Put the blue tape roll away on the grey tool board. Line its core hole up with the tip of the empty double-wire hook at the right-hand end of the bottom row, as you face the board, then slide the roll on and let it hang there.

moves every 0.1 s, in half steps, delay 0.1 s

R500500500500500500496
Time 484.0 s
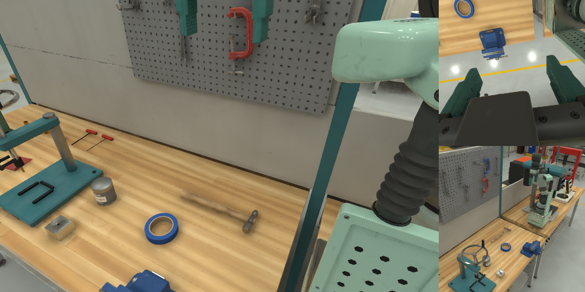C535 R504522340500600500589500454094e571506323

R495512504
R488534514500500500487
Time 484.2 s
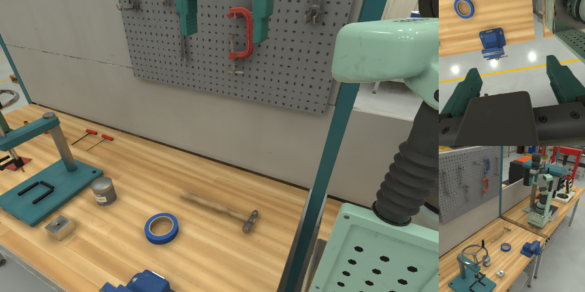C535 R504523340500600500589500454094e571506323

R477558524497502501500
R469578531496502502492e507514545
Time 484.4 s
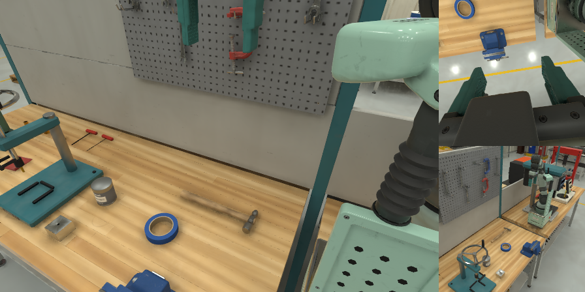C535 R502527342500600500589500454081e572506323

R464588535495504504500e507524568
R460592537494504506492e502528573
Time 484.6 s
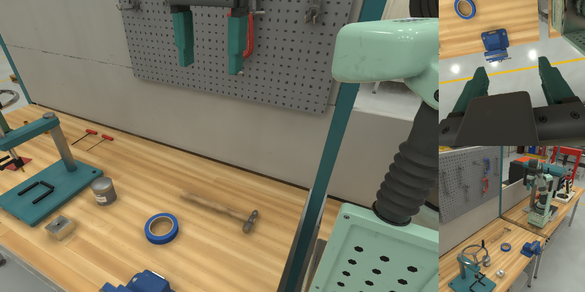C535 R497539346499600498588500453073e573509332

R458594538492506507500e498536577
R459592536490508510491e496544583
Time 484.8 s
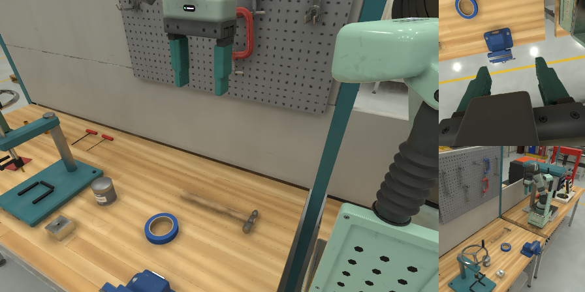C535 R494547349497600496587500452065e573511336

R458592538490508510500e493556593
R458590538488508509494e488560585
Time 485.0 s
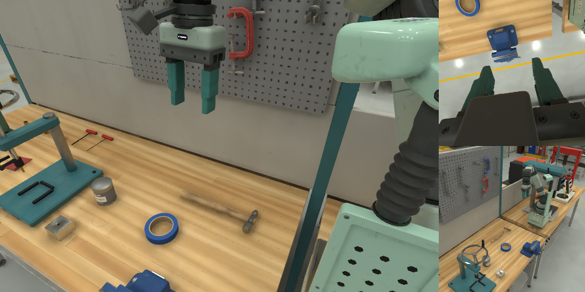C535 R489557353493599492586501449056e572515345

R456588537488508509500e487554566
R456588537490508510500
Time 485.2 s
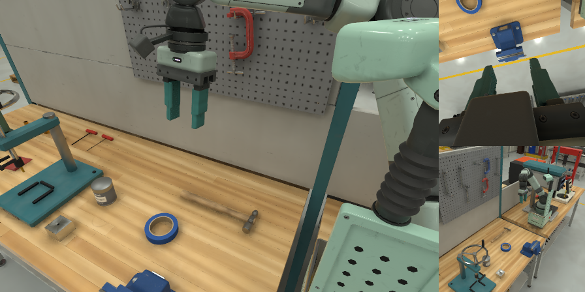C535 R483569358489598486584502445050e570525357

R457590540490508510500
R458588538488508509500
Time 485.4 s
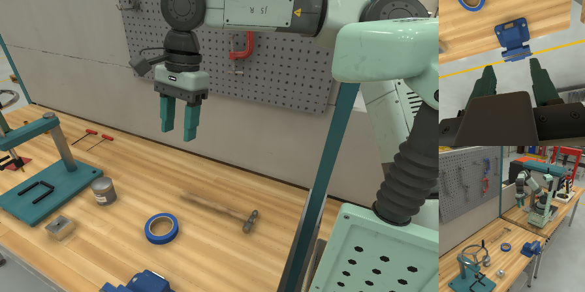C535 R479579363485597483582503443050e568530363

R457590540488508509500
R457590540490508510500
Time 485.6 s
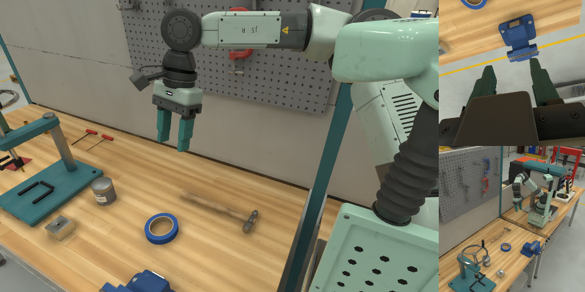C535 R475586366482596479581502441050e567533366

R457590540490510510500
R457590540488510509500
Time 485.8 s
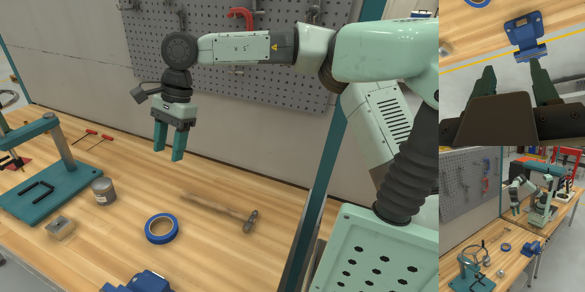C535 R471596370478595476579503438050e564540370

R457590540488508509500
R457592540490508510500
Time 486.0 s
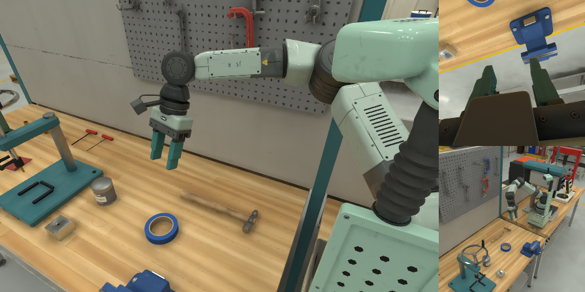C535 R466606374474593473576502435050e562547375

R458590538490508510500
R460590537490508510500
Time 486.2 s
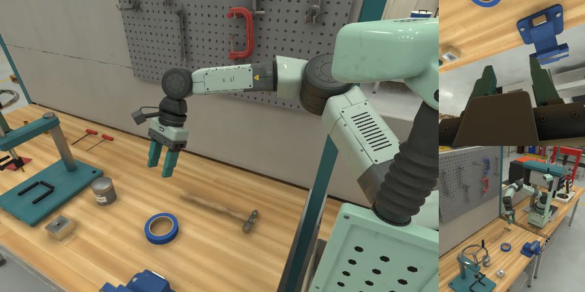C535 R461616379470591470574502433050e559555378

R460590535488508509500
R460594537488510509500
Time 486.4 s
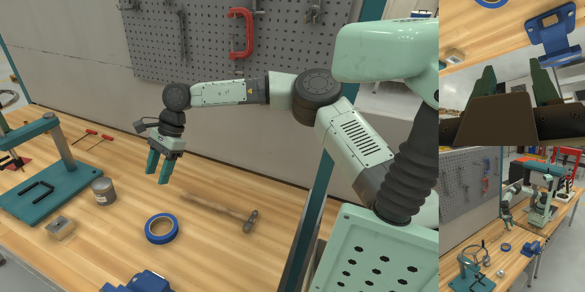C535 R457626382466588467572502431050e556564381

R461596536491508508500
R463592532492508509500
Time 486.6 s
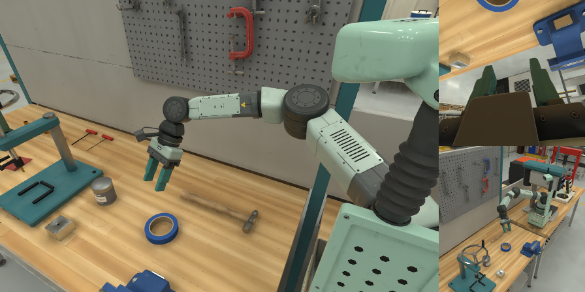C535 R452636387462585464570500428050e552573383

R465598529493506508500
R470600529494504506500
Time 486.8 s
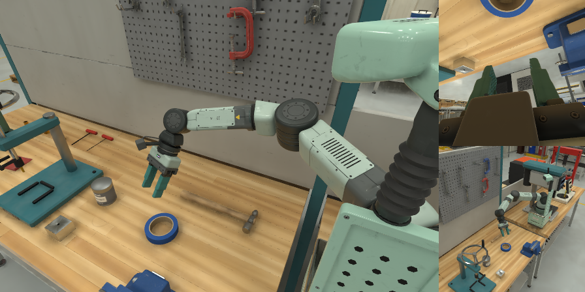C535 R448649391458582462568500427050e547587383

R474598525496504502500
R479602520
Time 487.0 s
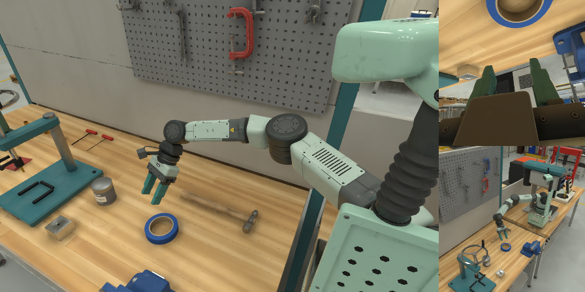C535 R445657393457581461567500426050e544592382

R486588513
R493566508
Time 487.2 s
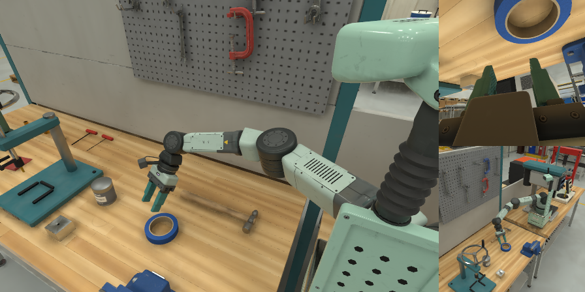C535 R443668395457581461567499425050e539600380

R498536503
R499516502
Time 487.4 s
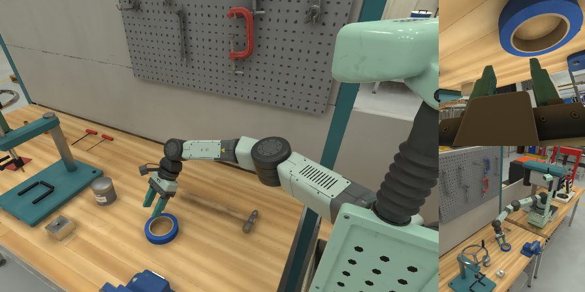C535 R443674395457581461567500425050e536606378

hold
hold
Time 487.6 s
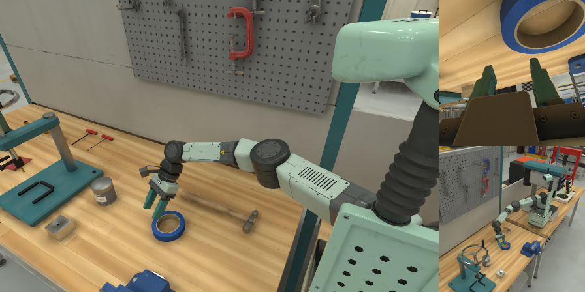C535 R443675395457581461567500425050e536607377

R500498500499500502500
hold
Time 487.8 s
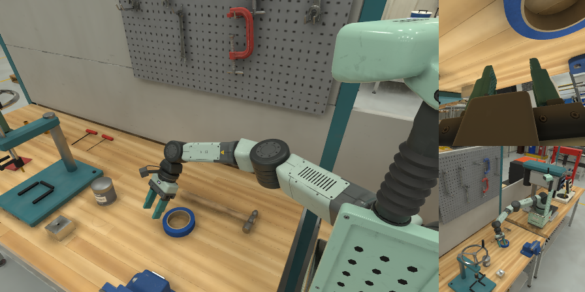C535 R443675395457581461567500425050e536607377

R506500501500500500500
R518500508502496497500
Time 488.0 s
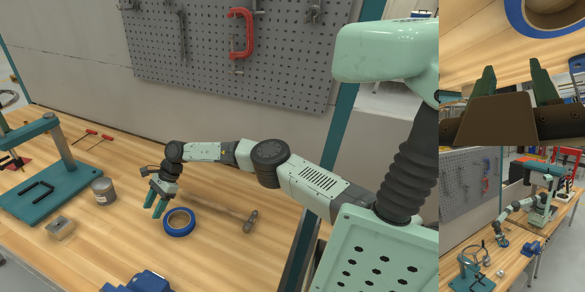C535 R443675395456581461567500425050e537607377

R534498517506492494500
R550496522509488492500
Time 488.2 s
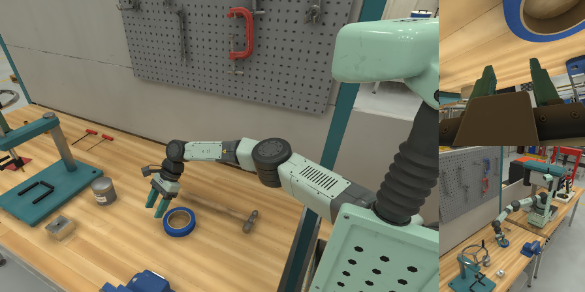C535 R445675397458582461568500427050e537607378

R555496524509488492500
R542500519506492494500e517482510
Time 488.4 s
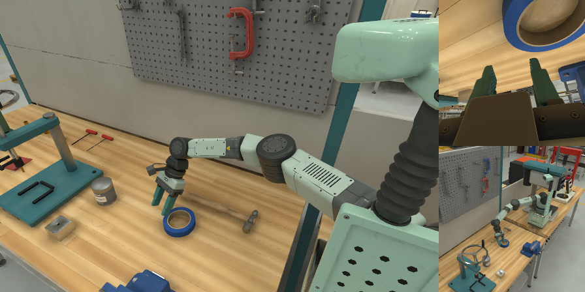C535 R451675399462585462571501430050e540605380

R526506510502494497500
hold
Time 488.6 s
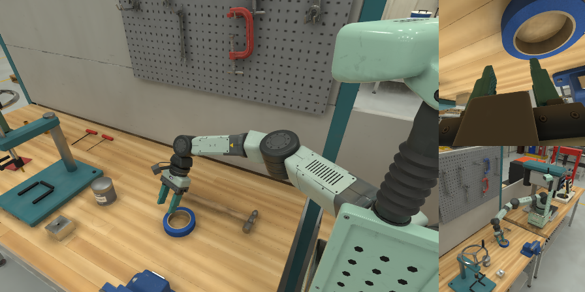C535 R455675401465586463573500432050e542603381

R503500502
hold
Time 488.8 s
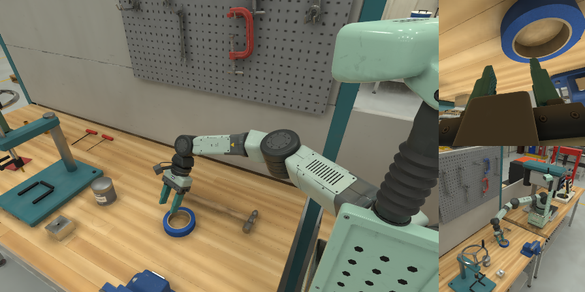C535 R456675401466586462574500432050e543603381

hold
R502516501
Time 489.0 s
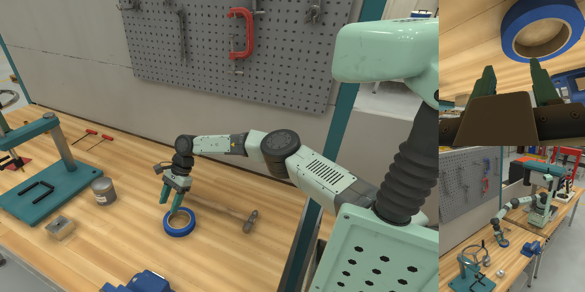C535 R456675401466586462574500432050e543603381

R505530503
R504538500
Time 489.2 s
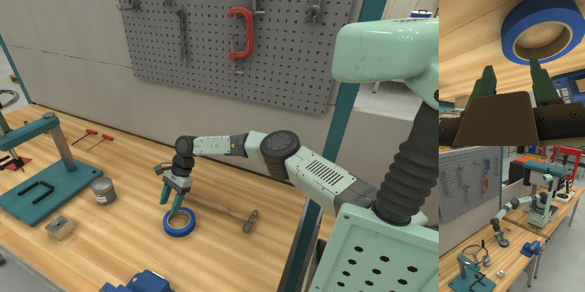C535 R457677402466586462574500432050e543603381

R502538501
R500536500
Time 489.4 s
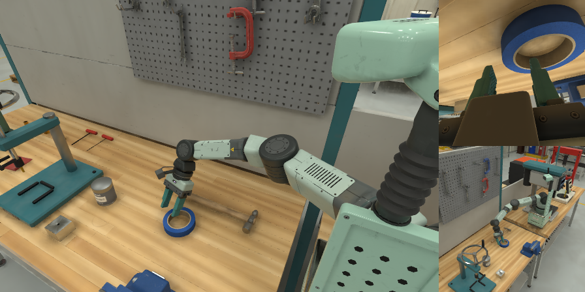C535 R457681401466586462574500432050e542606381

R500530500
R500516500
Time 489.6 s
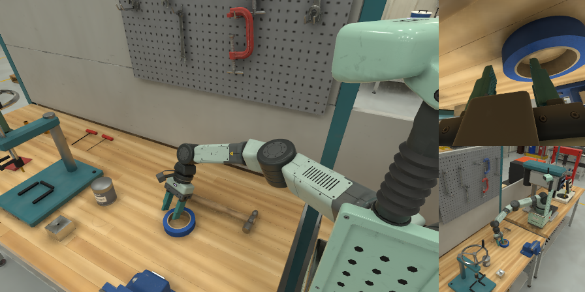C535 R457685402466586462574500432050e541609380

hold
hold
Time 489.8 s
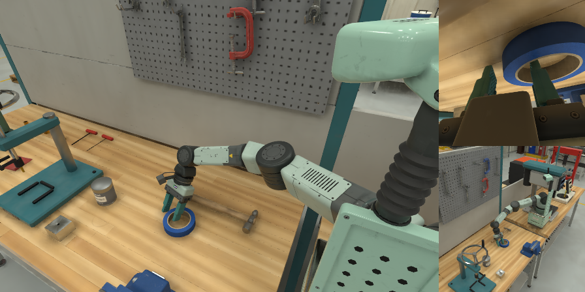C535 R457686402466586462574500432050e541610379

R500500500501500498460
R500500500500500500460
R500500500500500500460
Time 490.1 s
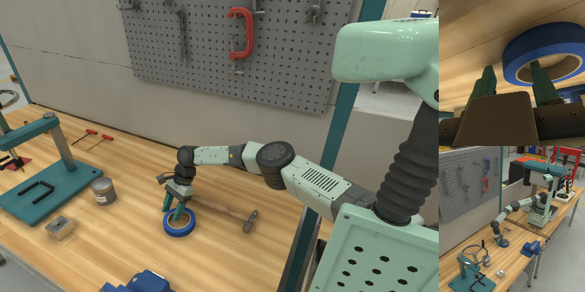C535 R457686402466586463574500432050e540610379

R500500500500500500461
R500500500
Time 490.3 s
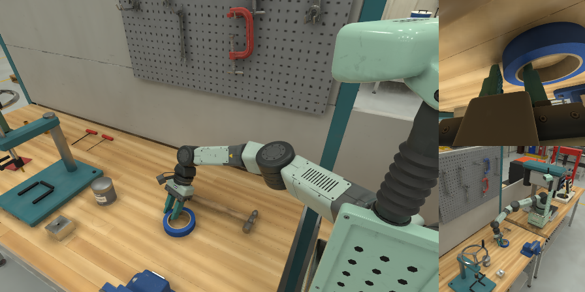C535 R457686402466586463574500432024e540610379

hold
hold
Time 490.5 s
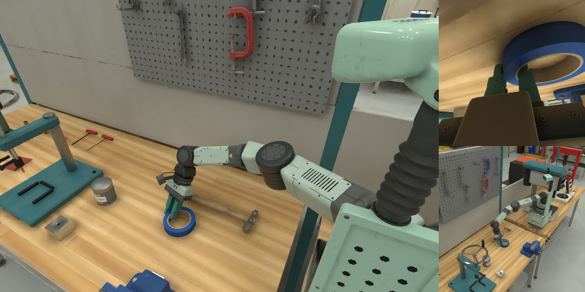C535 R457686402466586463574500433021e540610379

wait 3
R501474498
R503446499
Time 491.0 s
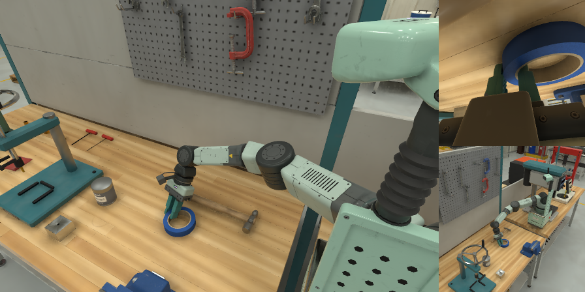C535 R457686402466586463574500433021e541610379

R508416502501500498500
R515398502503498495500
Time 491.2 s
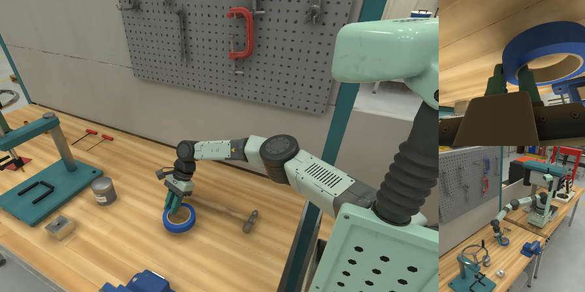C535 R458679402466586463574500432021e543606381

R522390501508494491500
R529390502512492484500
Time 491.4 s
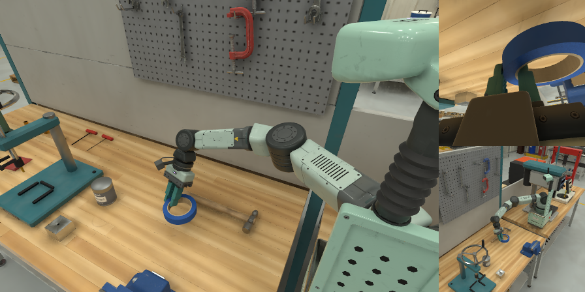C535 R459667402468588464574500433021e546598383

R536398502515488478500
R541400505519486474500
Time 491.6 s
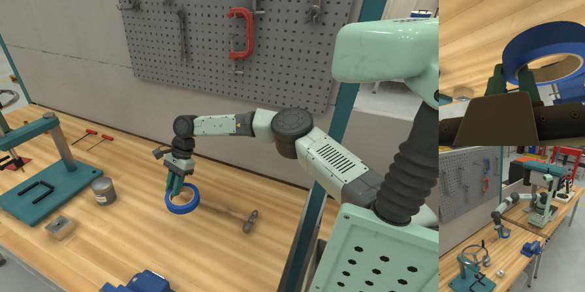C535 R464653402478593469577497437021e548584383

R544404507520486472500
R545410505520484470500
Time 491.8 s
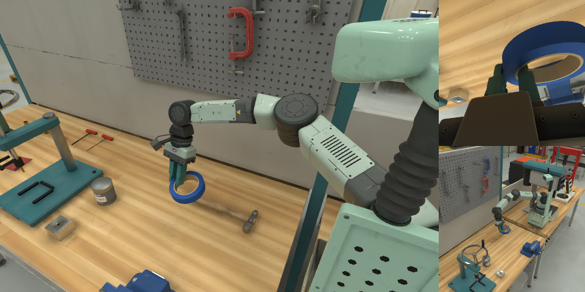C535 R467645403486596474580496440021e548579383

R549408507521484471500
R551408508521484471500
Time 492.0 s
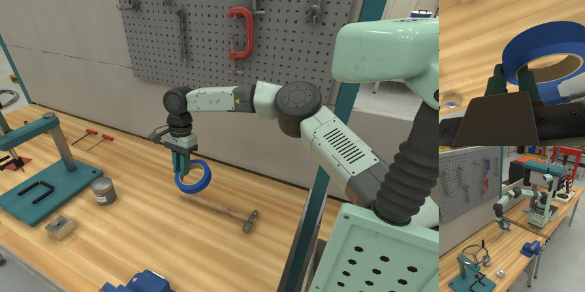C535 R473635403498598481582491444021e547571380

R553412507521486471500e494428467
R553414507521486471500
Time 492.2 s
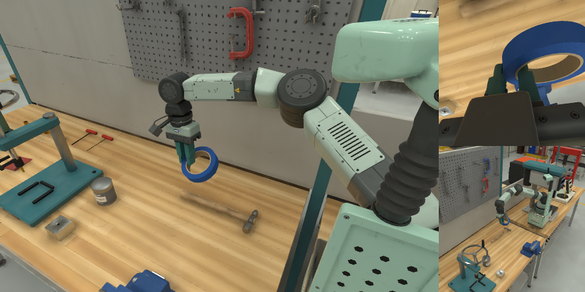C535 R480623404512599492584485449021e547558376

R555414508521484471500
R555414508521484471500
